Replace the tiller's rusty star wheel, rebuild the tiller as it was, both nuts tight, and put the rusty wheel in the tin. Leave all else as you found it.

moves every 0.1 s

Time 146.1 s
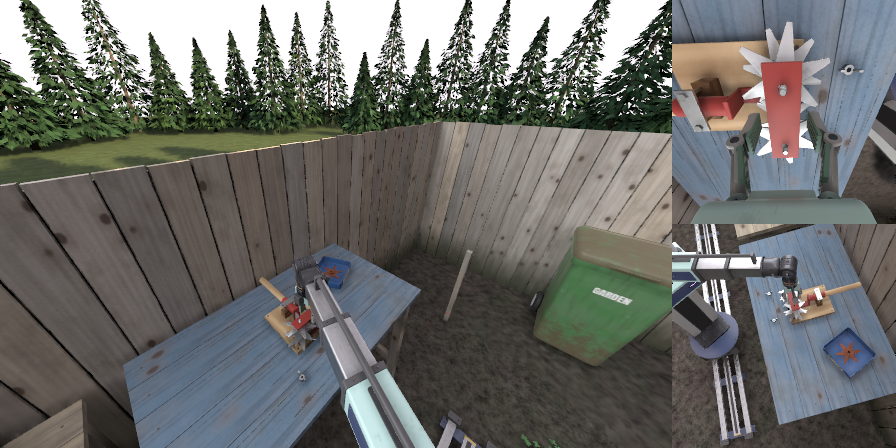C529 R472678397500600500573500431058e482622374

hold
R500489497500498500500
R500468494500494500500
R499458483500483500500
R498466469500468500500
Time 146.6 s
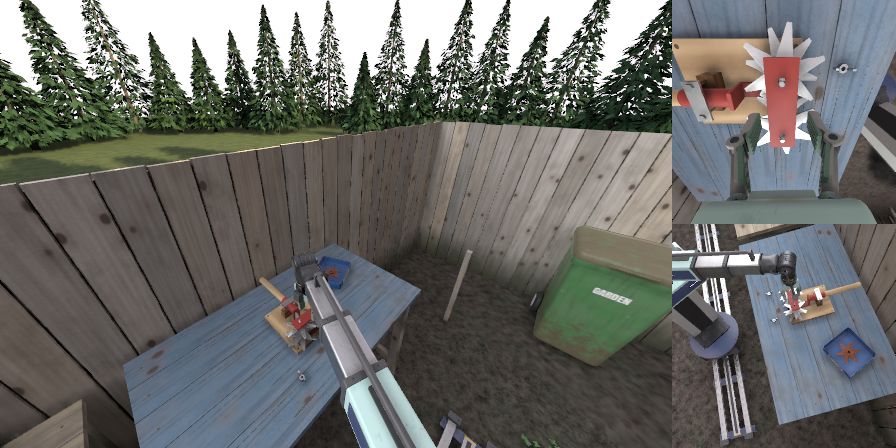C529 R472671396500600500577500436058e482617373

R497485456500455500478
R497503449500447500500
R497513446500444500500
R497518445499442500500
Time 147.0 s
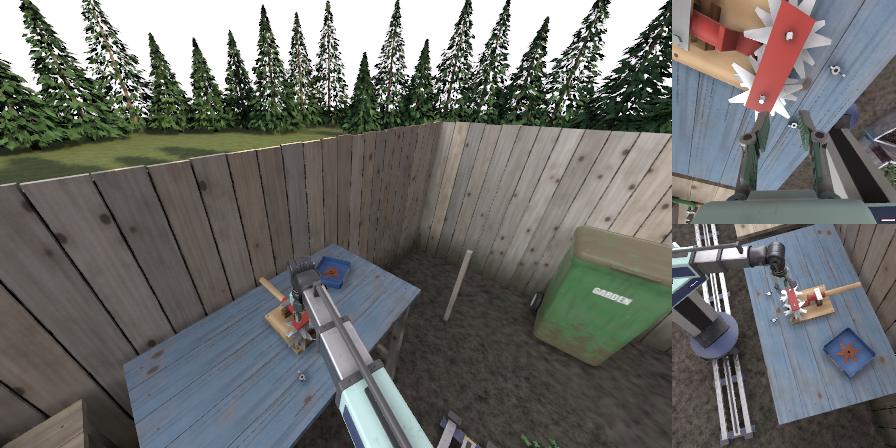C529 R471669381500600500598500481036e482615359

R497519444499442500500
R497520444500442500500
R497527447500445500500
R497539452500450500500
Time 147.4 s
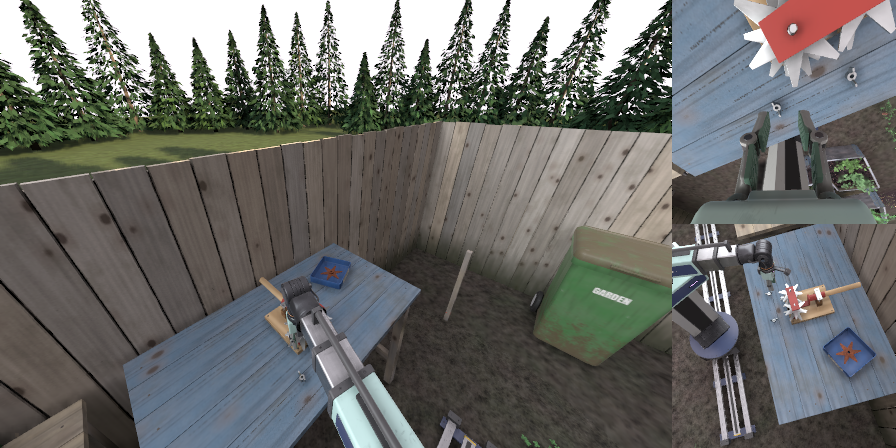C529 R470675364500600500591500541036e482620343

R498550463500461500500
R499558477500475500500
R499551488500487500500
R500534496
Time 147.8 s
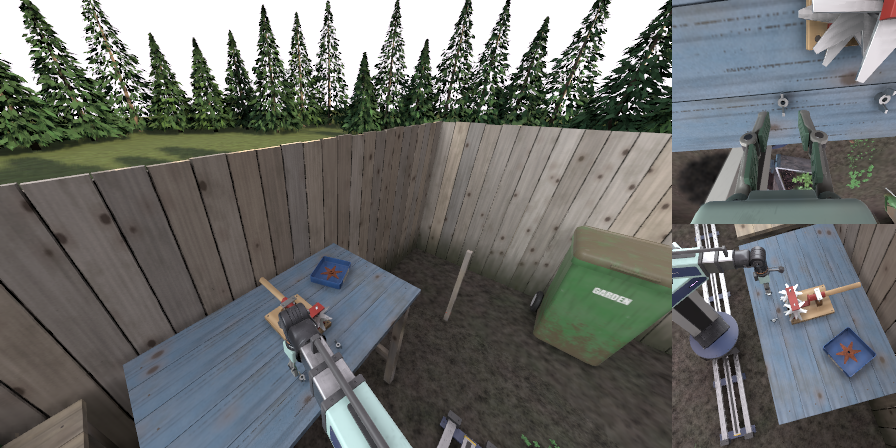C529 R469691355500600500572500569036e483634334

hold
hold
hold
hold
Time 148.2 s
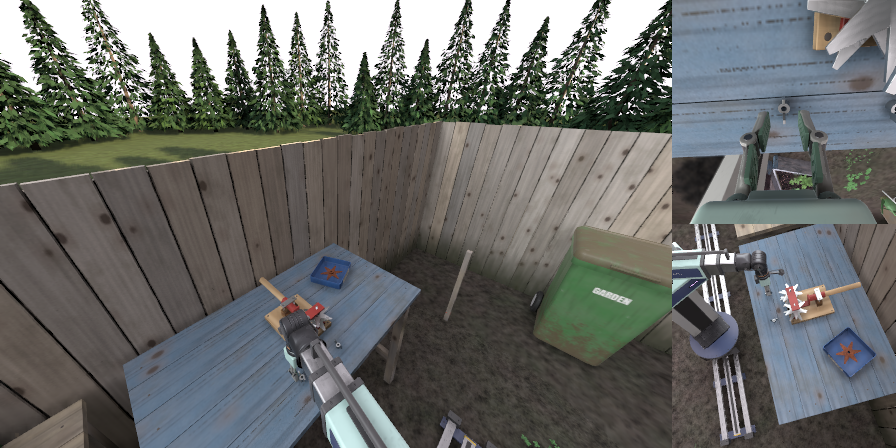C529 R469695355500600500571500570036e483637334

hold
R500508500500499500500
R500516500
R500524500
R500525500
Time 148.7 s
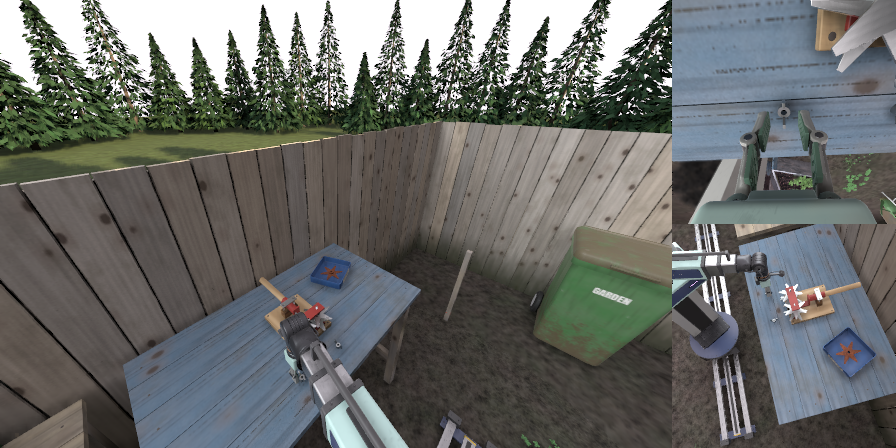C529 R469699355500600500570500571036e483640334

R500520500
R500514500
hold
hold
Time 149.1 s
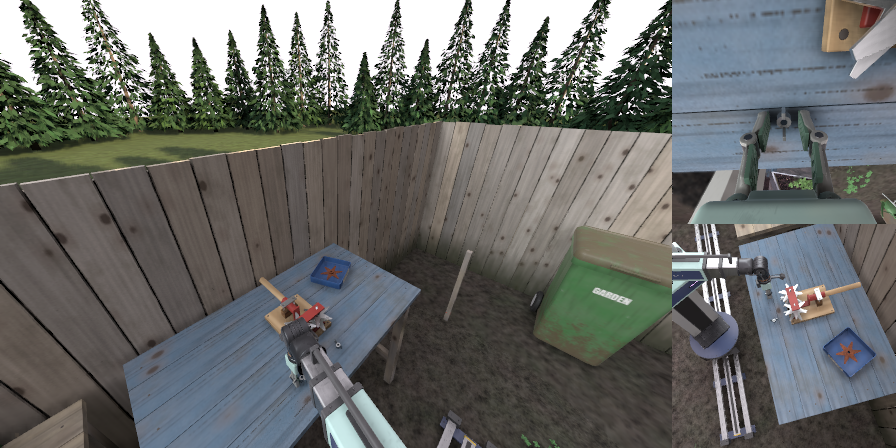C529 R469704355500600500570500571036e483644334

hold
R500500500500500500464
hold
hold
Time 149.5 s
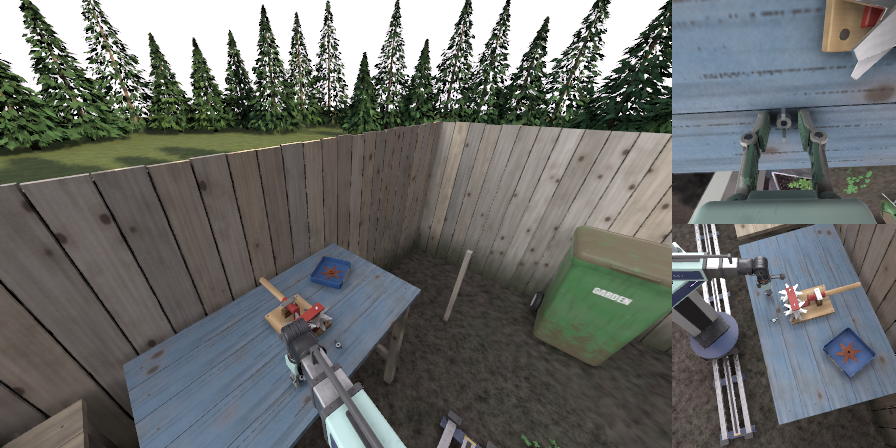C529 R469704355500600500570500571030e483644334

hold
hold
hold
R500497500
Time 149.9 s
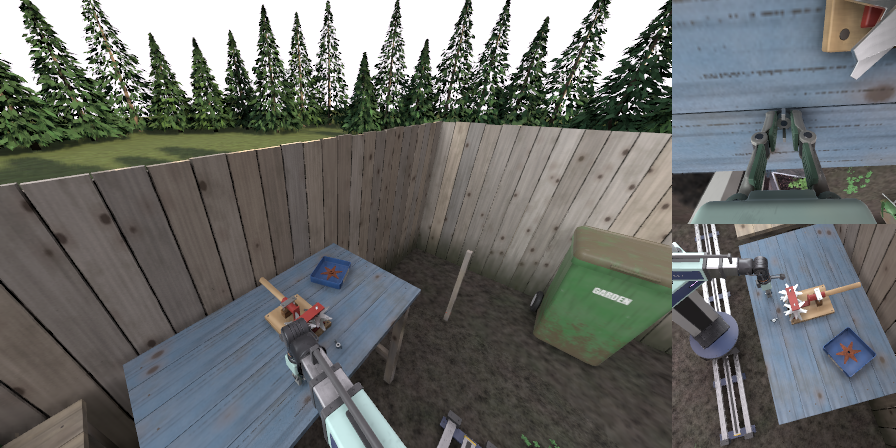C529 R469704355500600500570500571017e483644334

R500479500
R500459500
R500442500
R500435501
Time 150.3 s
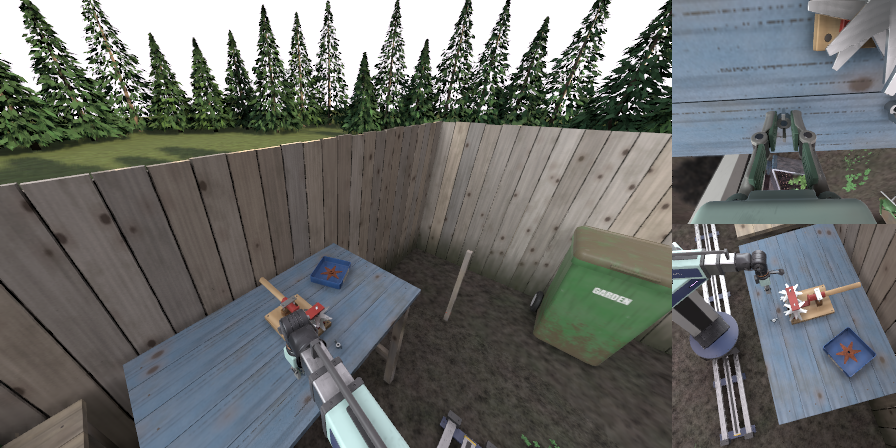C529 R469693355500600500570500571017e483637334

R499434508
R497438518
R495451535
R493466550
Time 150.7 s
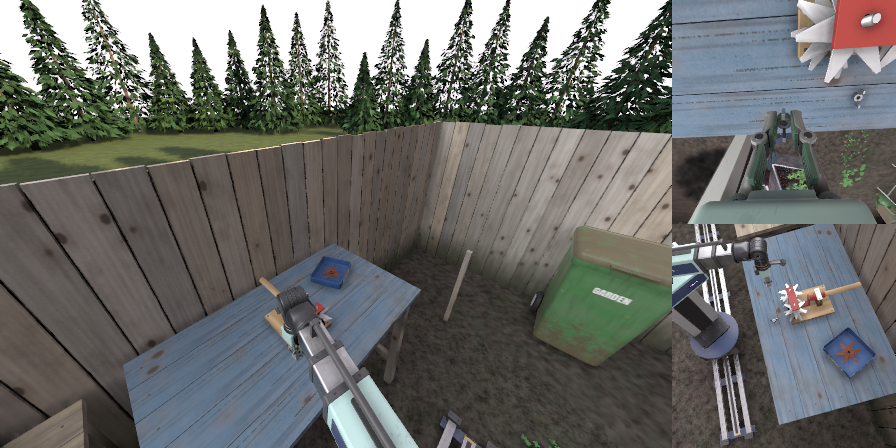C529 R468675361500600500570500571017e482621338

R492479561
R491487566
R491494567
R492500562
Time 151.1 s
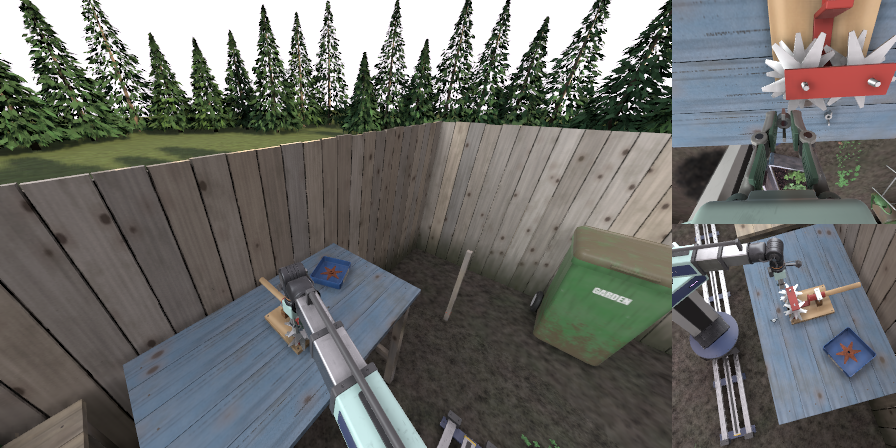C529 R465670381500600500570500571017e478616357

R494502545
R497502526
hold
hold
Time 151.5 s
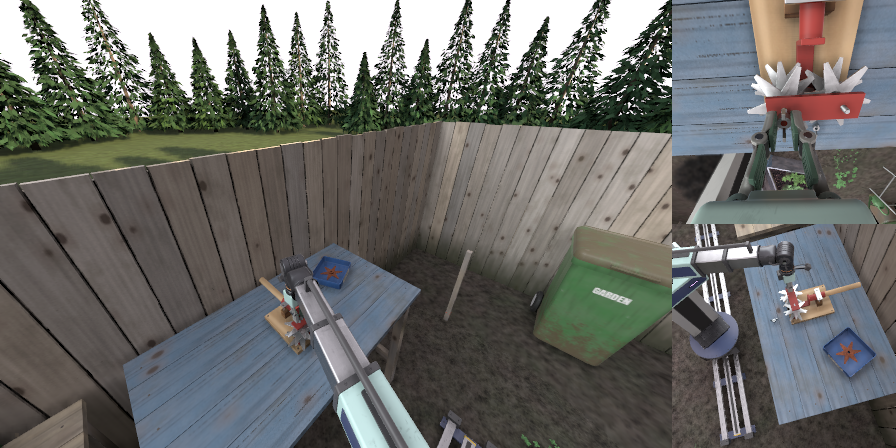C529 R464671389500600500570500571017e476616367

hold
hold
R500502500
R500504500
R500509500
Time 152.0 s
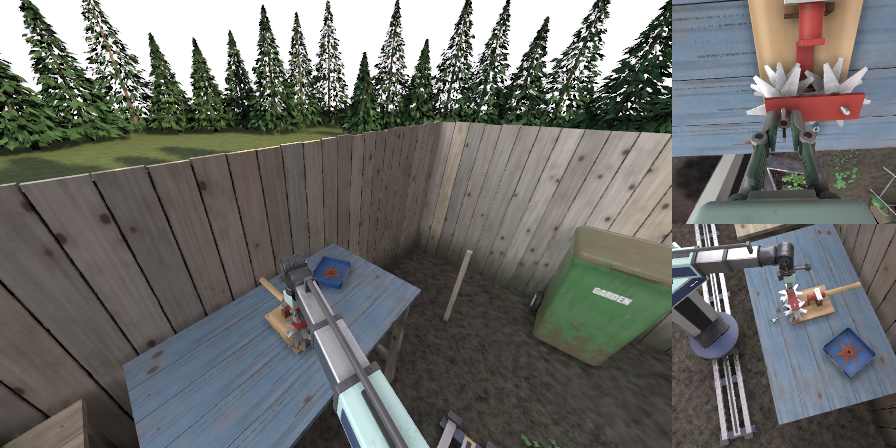C529 R464672390500600500570500571017e476617368

R500511500
R500510499
hold
hold
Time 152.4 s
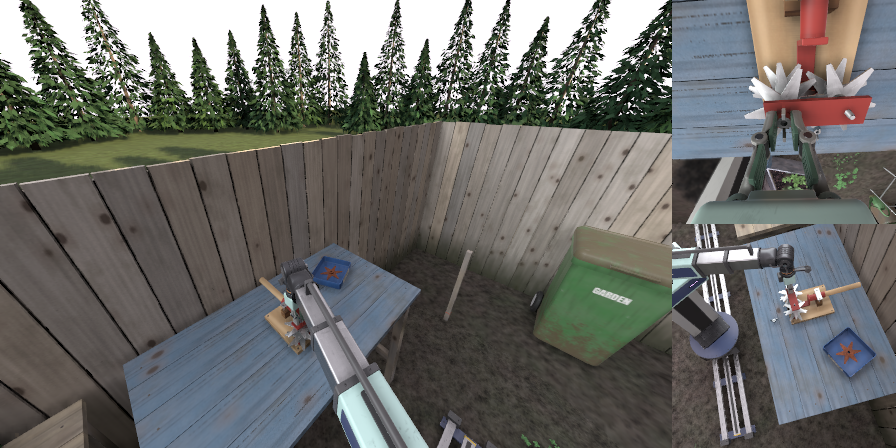C529 R464674389500600500570500571017e476619367

hold
R500501500500500500519
hold
hold
hold
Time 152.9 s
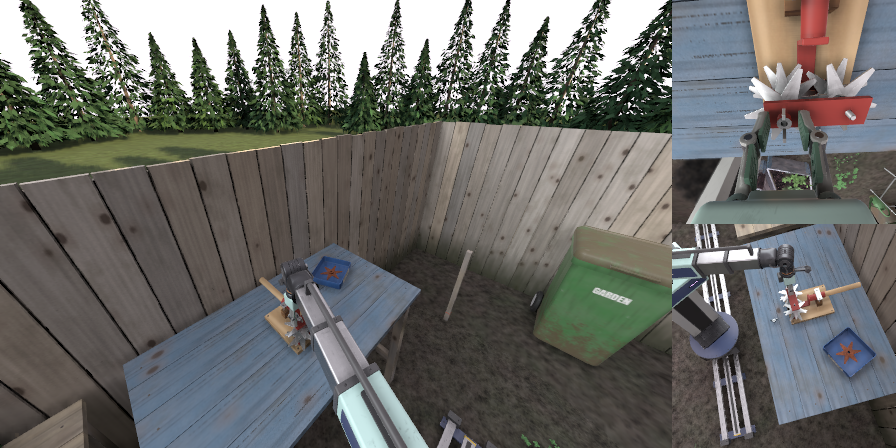C529 R464675389500600500570500571036e476620367

R500496500
R500480500
R499465500
R494467498
